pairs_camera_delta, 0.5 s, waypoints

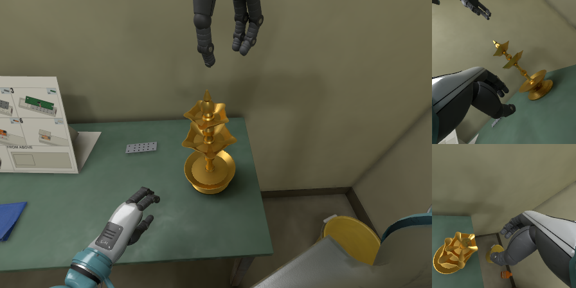R 14 -144 313, 0 65 76, 72 -53 45, 48, tips 15 15 124, 21 79 125, 4 78 126. L -150 152 475, 22 1 98, -24 97 4, 30, tips 15 -24 124, 21 -70 126, 4 -69 125. Base. Head -28 49. Camera 572, 0 -66 -75

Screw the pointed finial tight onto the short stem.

done
